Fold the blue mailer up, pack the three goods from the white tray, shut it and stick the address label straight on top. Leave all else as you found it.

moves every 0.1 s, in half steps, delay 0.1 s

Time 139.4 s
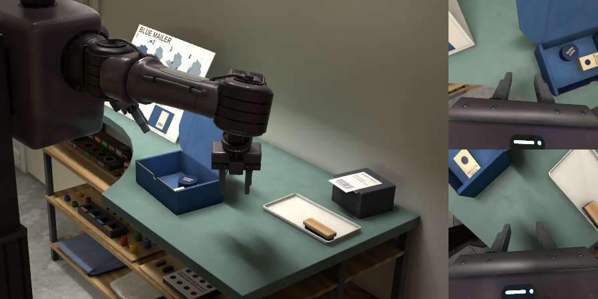C522 R511691646499596526600500505046e504605557 L447687737549587509518500402040e344606755

R609510501498462499500
R610512503500460498500e529494547
R613510501500458500500e530494561
R617508500500458498500e536494576
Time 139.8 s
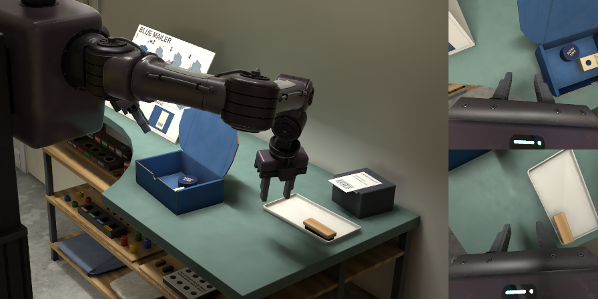C522 R540694646489597524592501539046e510604566 L447688737549587509518500402040e344606755

R615510500500460498500
R605508502500464498500
R562504502500478498500
R518500500
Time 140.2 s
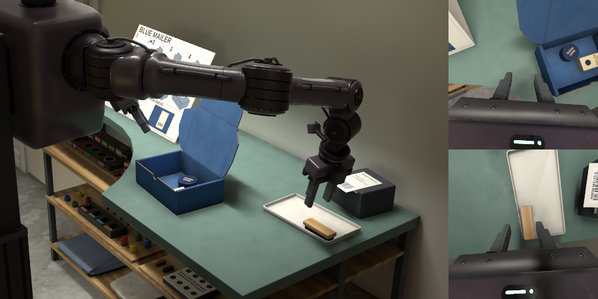C522 R557696646484597521582501558046e516603583 L447688737549587509518500402040e344606754

hold
hold
hold
hold
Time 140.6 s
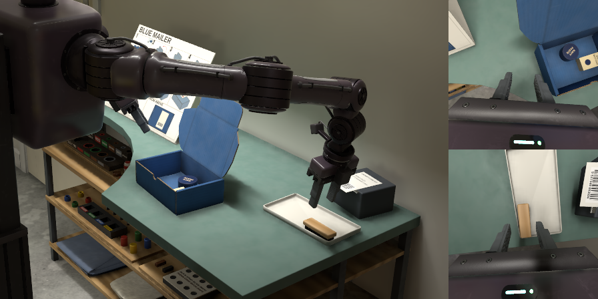C522 R557695645485597521582500558046e516603583 L447687737549587509518500402040e344606754

R499500502
R497500503
hold
hold
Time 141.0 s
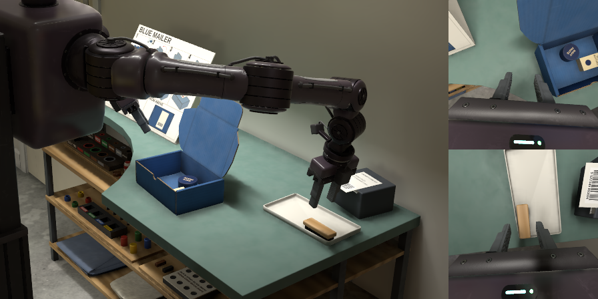C522 R558696646485597521582500558046e516604583 L447688737549587509518500402040e344606754

hold
hold
R501538496500498500500
R505574495500496500500
R501574496
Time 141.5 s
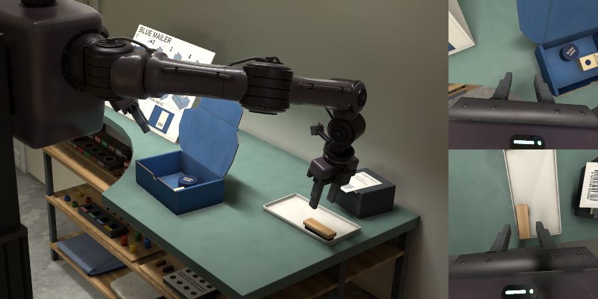C522 R558702645485597520581500559046e516607586 L447688737549587509518500402040e344606754

R500556498
R498538499
R496522499
R498508499
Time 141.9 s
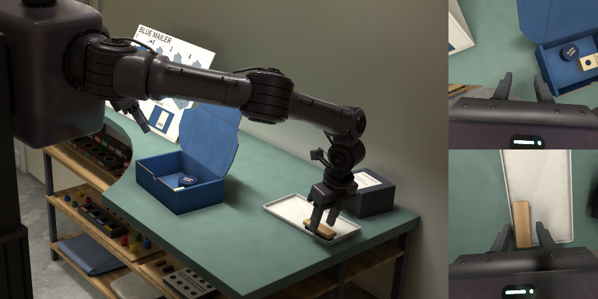C522 R558713645484597521581500559046e517611589 L447688737549587509518500402040e344606754

hold
hold
R498498499500500500495
hold
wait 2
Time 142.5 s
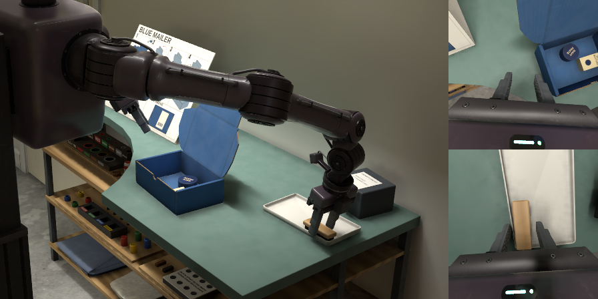C522 R558714645485597521581500559046e517611589 L447688737549587509518500402040e344606754

R498498500500500500495
R498498500500500500495
R496498499500500500495
R496498499500500498495
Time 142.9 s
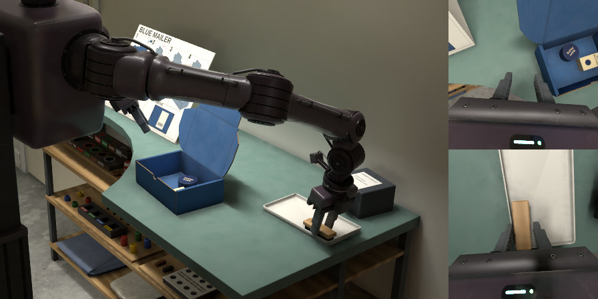C522 R558714645484597521581500559033e517611589 L447688737549587509518500402040e344606754

R498498499500500498495
R498498499502500500495
hold
R498498500500500500500
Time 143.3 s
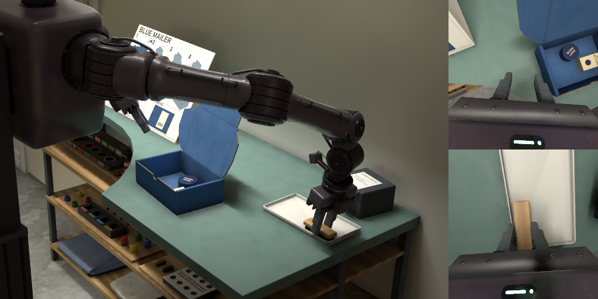C522 R558714645485597521581500559029e516611588 L447688737549587509518500402040e344606754

R498498500500500500495
hold
hold
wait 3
R496496499
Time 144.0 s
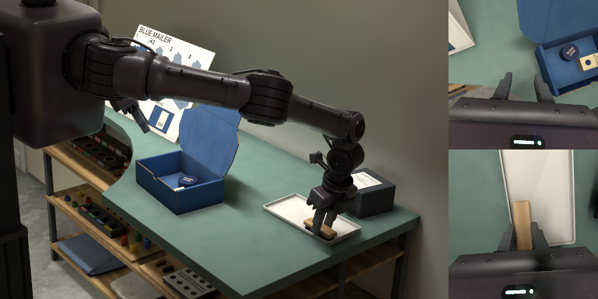C522 R558714645485597521581500559029e516611588 L447688737549587509518500402040e344606754

hold
R498496499
hold
hold
R498446499
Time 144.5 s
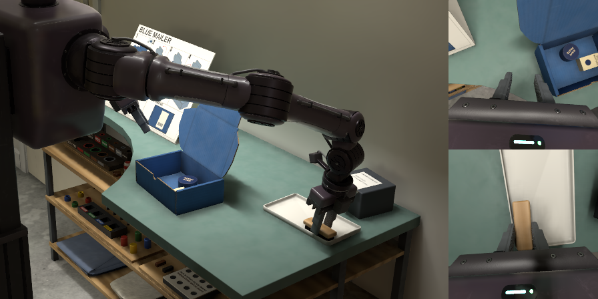C522 R558714645485597521581500559029e516611588 L447688737549587509518500402040e344606754

R492400500e502456475
R469400499e495456462
R440430497e492470455
R409460498e485488444
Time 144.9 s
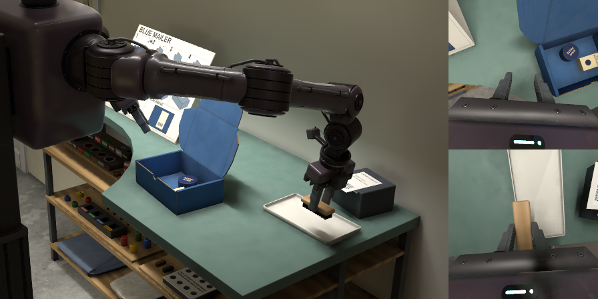C522 R550694645486597521581499559029e515603578 L447687737549587509518500402040e344606754

R387480499500502500500e478500441
R376488498
R374488498500502502500
R376490498
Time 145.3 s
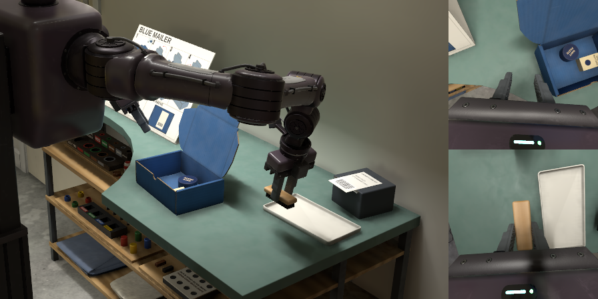C522 R526692645486597521582499558029e509603565 L447688737549587509518500402040e344606755

R384488502500502502500
R390492521
R397494544
R408498571498502500500e536498574
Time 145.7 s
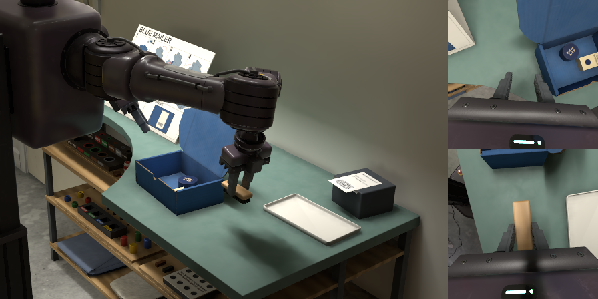C522 R503690651486597522582499557029e509604565 L447688737549587509518500402040e344606755

R418500589e542498603
R424500596e538498619
R427500595
R426500595502502500500
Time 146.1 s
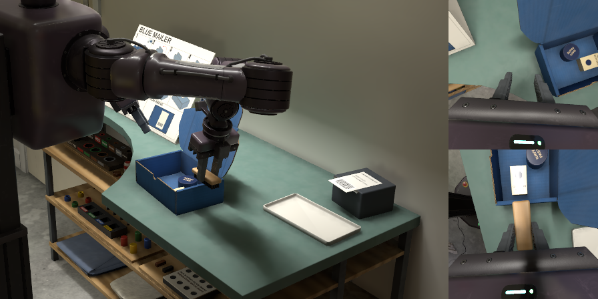C522 R486691671486597520583500556029e517604589 L447688737549587509518500402040e344607755

R423500594
R425500593
R429500592e479506624
R429504590e471504615
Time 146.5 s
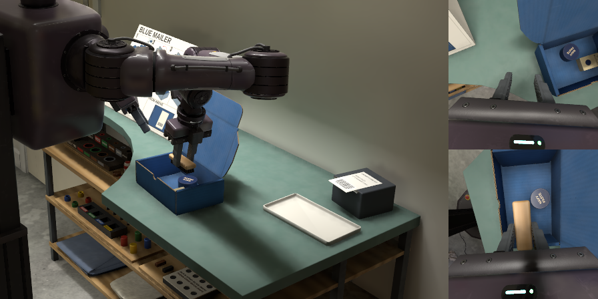C522 R470691693486597521583500555029e516606617 L447688737549587509518500402040e344607754

R435514583502502501500e462516603
R456548551e470530566
R482580521
R498584500502500500500
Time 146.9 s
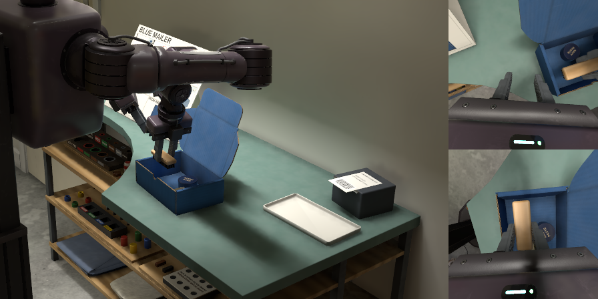C522 R461702706486597521584500555029e510612632 L447688737549587509518500402040e344607755

R503568495
R503550495
R500532498500500500510
R500516498
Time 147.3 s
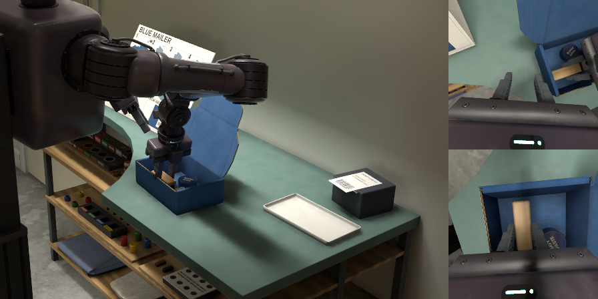C522 R461713706486597521584500555029e509618633 L447688737549587509518500402040e344607754

hold
R501498496
hold
hold
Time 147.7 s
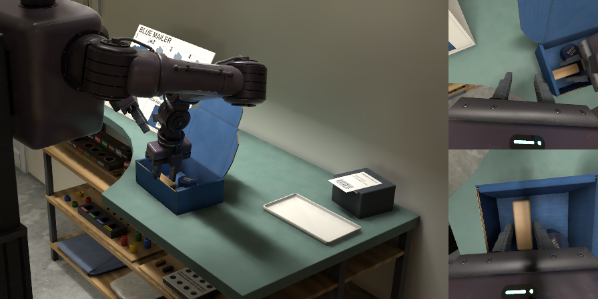C522 R461714706486597521584500555039e509619633 L447688737549587509518500402040e344607754

hold
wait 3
R501498496
hold
hold
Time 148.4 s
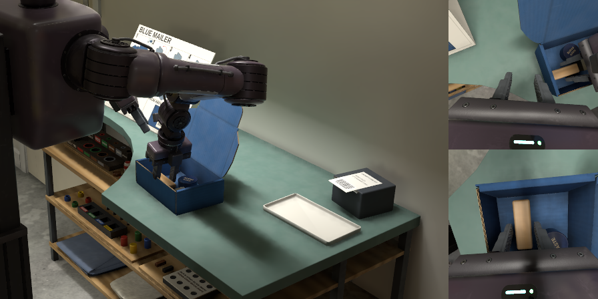C522 R461714705486597521584500555039e509619633 L447688737549587509518500402040e344607754

hold
R500466498
R500430498
R499412494e509454496
R494412491e508448498
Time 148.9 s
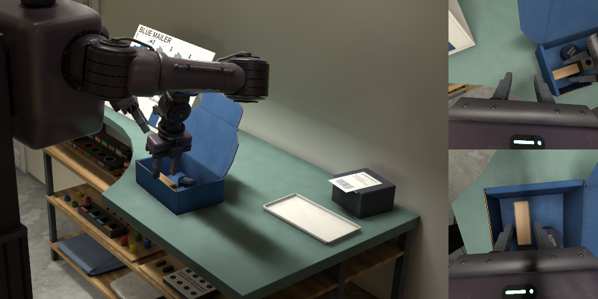C522 R461704706486597522584500554039e510613632 L447688737549587509518500402040e344606754

R490414492
R490422490
R494452493
hold
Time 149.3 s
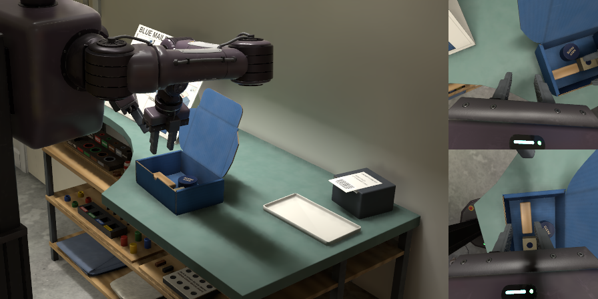C522 R459687704486597522584499555039e511605631 L447688737549587509518500402040e344606755

hold
R500500498
B499501499
B494507490
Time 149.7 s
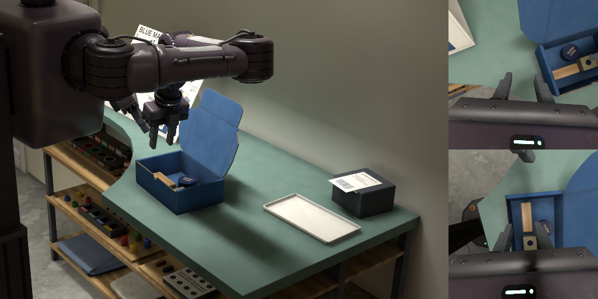C522 R459686704486597521584500555039e511605631 L447688737549587509518500402040e344606755

B484518474
B474529459
B469535453
R489496498 B470533456
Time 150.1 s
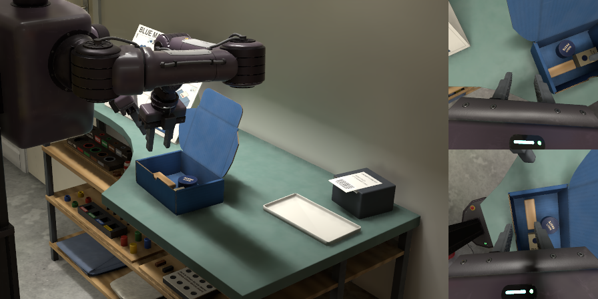C522 R452686698488597523589500545039e496605620 L444687732550587504507500400040e343606761

B478524466
B490512483
hold
hold
